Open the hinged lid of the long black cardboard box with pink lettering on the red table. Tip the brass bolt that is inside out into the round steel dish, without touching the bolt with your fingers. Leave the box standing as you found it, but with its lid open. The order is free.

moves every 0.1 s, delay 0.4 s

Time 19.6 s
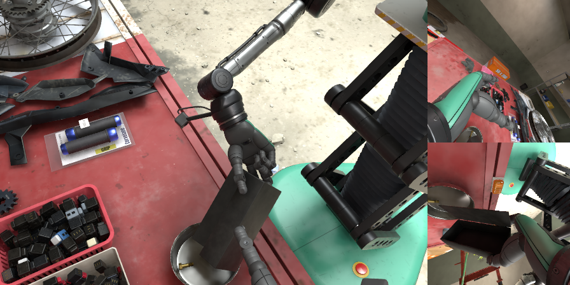C552 R519663344518523405550582530069t515504625i524588625m506588626r490543556l478542551e552617445 L497619292438514577576487564096t515512623i521394624m504394625r487393622l472396602e623614306

R472504521506493525500
R459507531500497525500
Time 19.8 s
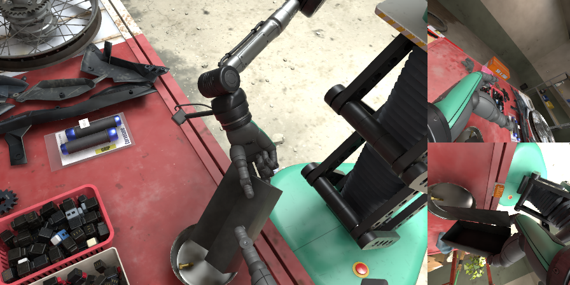C552 R520662343525538411534583544069t515504625i524588625m506588626r490543556l478542551e547616443 L497619292438514577576487564096t515512623i521394624m504394625r487393622l472396602e623614306

R452509537496499524500e497490538
R451509537495499523500e499488537
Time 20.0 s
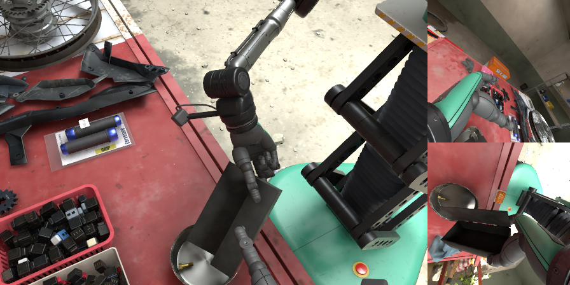C552 R519662343526550417516582555069t515504625i524588625m506588626r490543556l478542551e544615443 L497619292438514577576487564096t515512623i521394624m504394625r487393622l472396602e623614306

R451510538496501523500e502489533
R453510539498502524500e505490529
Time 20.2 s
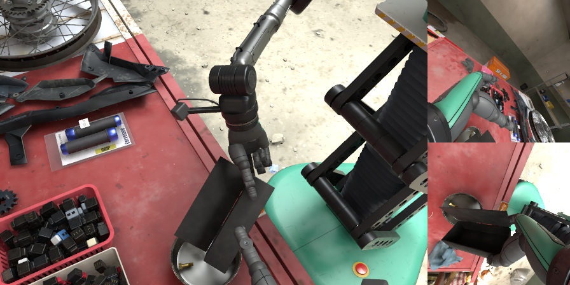C552 R515663346522556420503582558069t515504625i524588625m506588626r490543556l478542551e543614445 L497619292438514577576487564096t515512623i521394624m504394625r487393622l472396602e623614306

R457510542504505524500e507493524
R461510544509507524500e509496517
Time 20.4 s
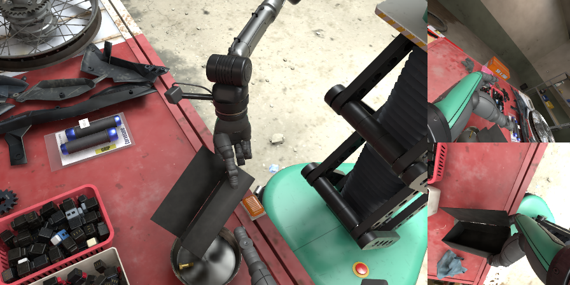C552 R502665356511556418485582555069t515504625i524588625m506588626r490543556l478542551e542611456 L497619293438514577576487564096t515512623i521394624m504394625r487393622l472396602e623614306

R466510544513510524500e511500510
R469510543515512524500
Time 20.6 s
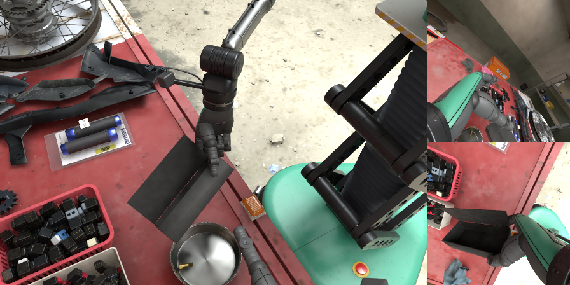C552 R494667361504556417475581553069t515504625i524588625m506588626r490543556l478542551e543610460 L497619293438514577576487564096t515512623i521394624m504394625r487393622l472396602e623614306

R470511542516513523500e522513492
R470514541517513523500t502511500e529520481
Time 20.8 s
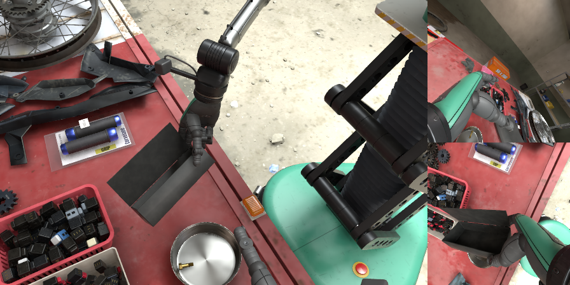C552 R482669372490558419461572557069t515504625i524588625m506588626r490543556l478542551e545608466 L497619292438514577576487564096t515512623i521394624m504394625r487393622l472396602e623614306

R469522536518513521500e525523467
R469532527519511519500e512520456
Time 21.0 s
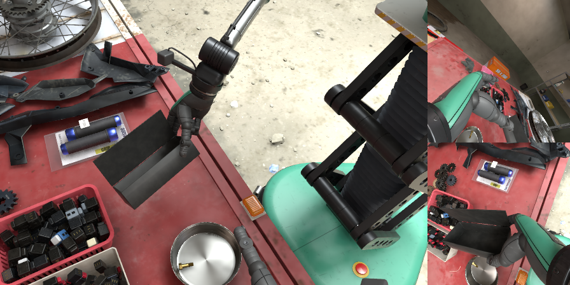C552 R475671381475562426453559566069t515504625i524588625m506588626r490543556l478542551e547608468 L497619293438514577576487564096t515512623i521394624m504394625r487393622l472396602e623614306

R472542511518507513500
R476547497516503508500
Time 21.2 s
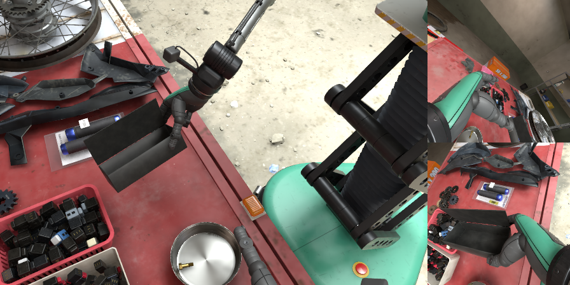C552 R468674390459565436451544575069t515504625i524588625m506588626r490543556l478542551e552611465 L497619293438514577576487564096t515512623i521394624m504394625r487393622l472396602e623614306

R479542488513501503500
R483535485511501499500
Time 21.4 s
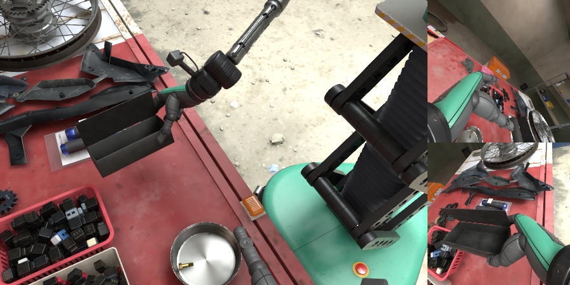C552 R463677396448565445451530582069t516504625i524588625m506588626r490543556l478542551e554614461 L497619293438514577576487564096t515512623i521394624m504394625r487393622l472396602e623614306

R488524488507502499500
R495516493503501499500e487490461
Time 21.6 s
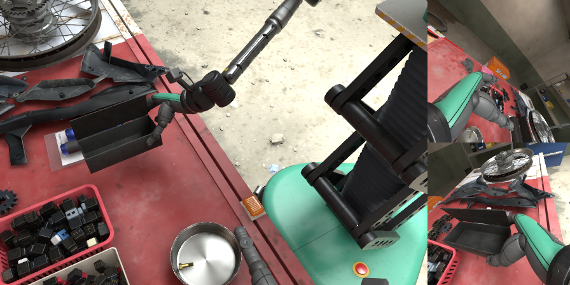C552 R455688399438566458453512588069t516504624i524588625m506588626r490543556l478542551e551617446 L497619293438514577576487564096t515512623i521394624m504394625r487393622l472396602e623614306

R500509497e497495479
Rt500511500
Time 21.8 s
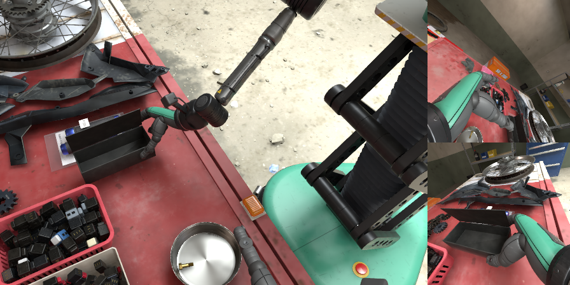C552 R451694398437568462453505588069t516504624i524588625m506588626r490543556l478542551e548617440 L497619293438514577576487564096t515512623i521394624m504394625r487393622l472396602e623614306

hold
R501500500
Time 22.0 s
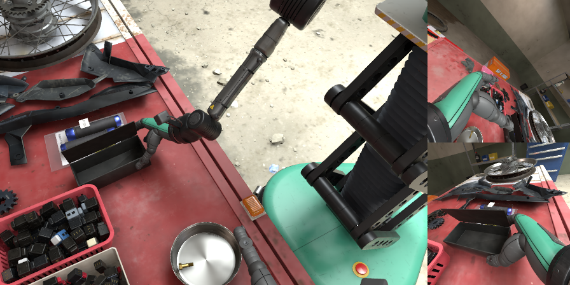C552 R448700395437570467454500589069t516504624i524588625m506588626r490543556l478542551e542613425 L497619292438514577576487564096t515512623i521394624m504394625r487393622l472396602e623614306

hold
Rt500509500i500496500m499496499
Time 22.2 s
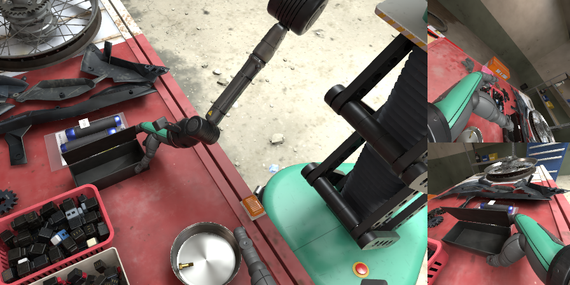C552 R448702395437571467454500589069t516504624i524588625m506588626r490543556l478542551e542613423 L497619292438514577576487564096t515512623i521394624m504394625r487393622l472396602e623614306

Rt500503500i500498500m500498500
Rt500499500i500501500m500501500
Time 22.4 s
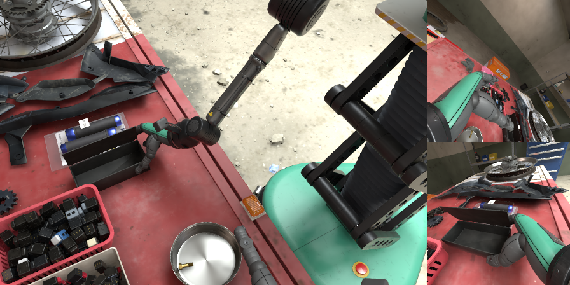C552 R449702394437571467454500589069t516504624i524588625m507588626r490543556l478542551e542613423 L497619293438514577576487564096t515512623i521394624m504394625r487393622l472396602e623614306

Rt500499500i500501500m500501500
Rt500498500i500502500m500502500
Rt500498500i500502500m500502500
Rt500495500i500506500m500506500r500499501l500500501
Rt500497500m500505500r500498504l501498503
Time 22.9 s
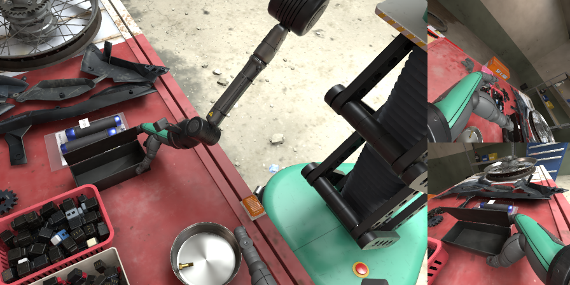C552 R449702395437571467454500589073t516501624i524590625m506590625r490543556l478542551e542613423 L497619292438514577576487564096t515512623i521394624m504394625r487393622l472396602e623614306

Rr500499503l501497504
Rr500499506l500499504
R500499500t500499500i499502500m500502500r500499505l500500503
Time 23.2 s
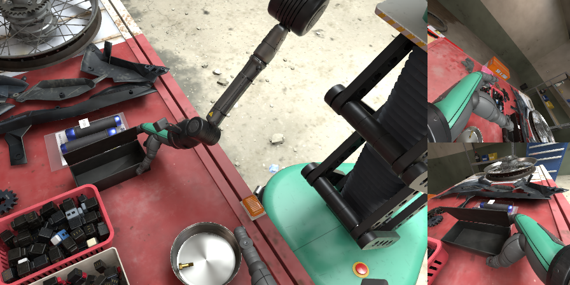C552 R449702395437571467454500589076t515500624i524591625m506591625r490543556l478542551e542613423 L497619292438514577576487564096t515512623i521394624m504394625r487393622l472396602e623614306

R501491501t500498500i499503500m500503500r500500504l500500503
R502481504501500500500r500500502
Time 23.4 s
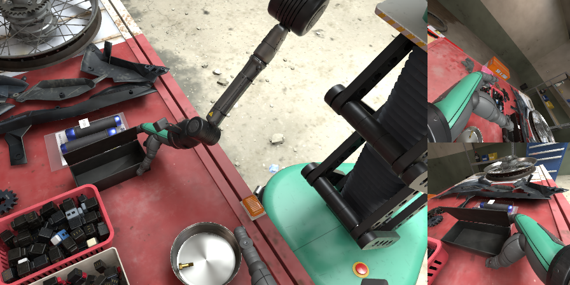C552 R449702395437571467454500589083t515498624i524595625m507595625r490541559l479540554e542613423 L497619292438514577576487564096t515512623i521394624m504394625r487393622l472396602e623614306

R500470512503500502500i500501500r500500502l500500502
R496465519507500504500
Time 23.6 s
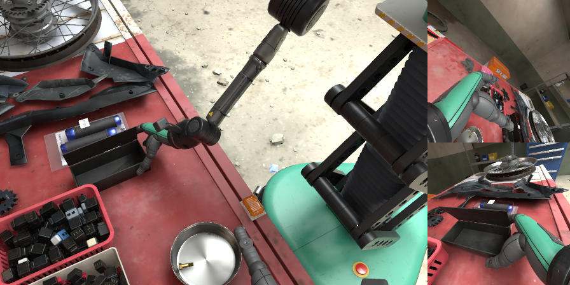C552 R449702394437571467454500589083t515497624i524596625m507596625r490541562l478540556e542613423 L497619292438514577576487564096t515512623i521394624m504394625r487393622l472396602e623614306

R489468526511500506500l501500501
R483475530514500507500r500500501
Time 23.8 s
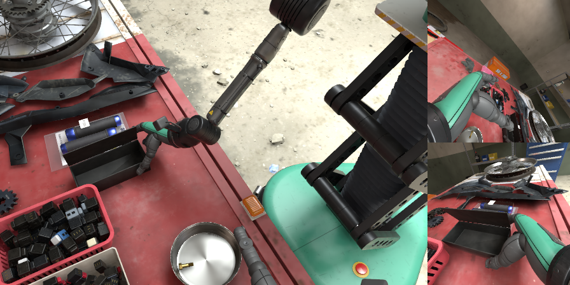C552 R449699395437571468454500589087t515496624i523598625m507598625r490541564l478540558e545615428 L497620292438514577576487564096t515512623i521394624m504394625r487393622l472396602e623614306

R480482534513500507500
R480488535510500506500l500499501
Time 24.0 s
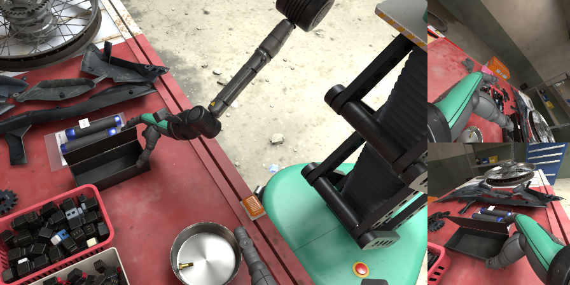C552 R448692399436571471454495589088t515496624i523598625m507598625r490541565l478540559e549617434 L497619293438514577576487564096t515512623i521394624m504394625r487393622l472396602e623614306

R481494536
R483498535t500498500i500502500m500502500
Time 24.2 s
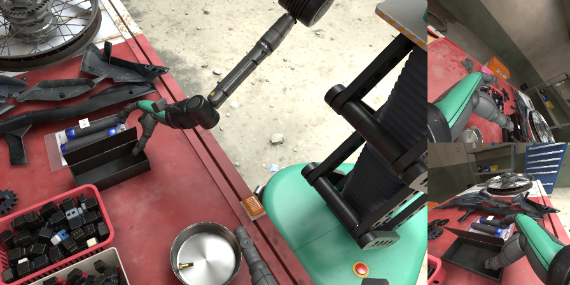C552 R446687403433571476454487588088t515496624i524598625m507598625r490541565l479540559e549617436 L497619293438514577576487564096t515512623i521394624m504394625r487393622l472396602e623614306

R495490528498501495500t500497500i500503500m500503500
R510478520495501490500t500498500i500501500m500502500
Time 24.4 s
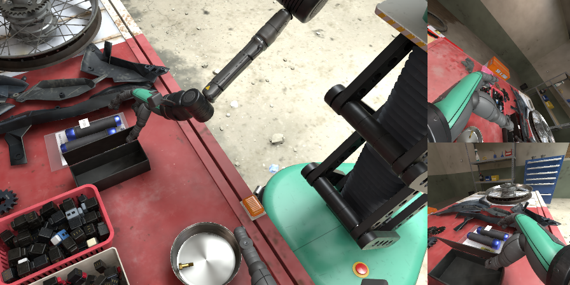C552 R441684412430569483455476586088t515496624i524598625m507598625r490541566l479539559e547616440 L497619292438514577576487564096t515512623i521394624m504394625r487393622l472396602e623614306

R522467512492501486500t500496500i500503500m500505500e525499541
R527464508492501485500t500498500i500501500m500502500e521496538
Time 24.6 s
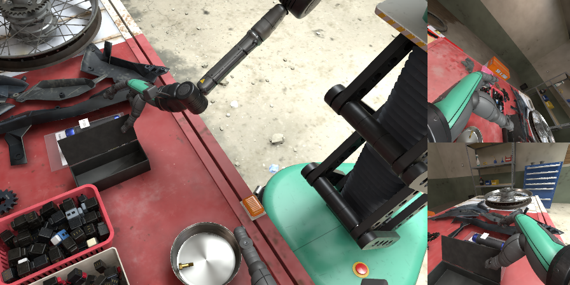C552 R437683420429569483455474586089t515495624i524599625m507599625r490541566l479539560e545615443 L497619293438514577576487564096t515512623i521394624m504394625r487393622l472396602e623614306

R525468504493501487500t500496499i500504499m500505500e516495529
R520476502494501489500i500503499e511496520
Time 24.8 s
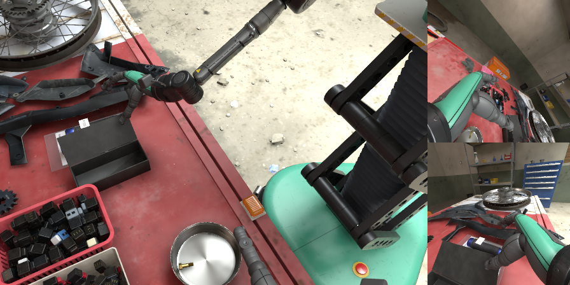C552 R438680424434573482455480587093t515493624i524601625m507600626r490541566l479539560e548615450 L497620292438514577576487564096t515512623i521394624m504394625r487393622l472396602e623614306

R512486501496500493500
hold
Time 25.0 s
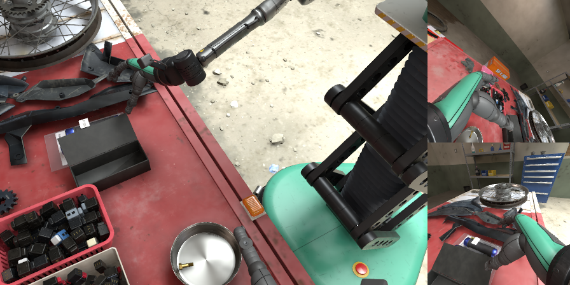C552 R444672426441578478454490588096t515490624i524603625m507603626r490541566l479539560e553614458 L497619293438514577576487564096t515512623i521394624m504394625r487393622l472396602e623614306

hold
hold
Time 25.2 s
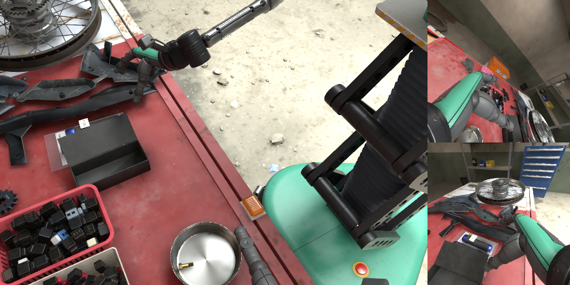C552 R449667426447581475454497589096t515489623i524605625m507605626r490541566l479539560e555614462 L497619293438514577576487564096t515512623i521394624m504394625r487393622l472396602e623614306

hold
hold
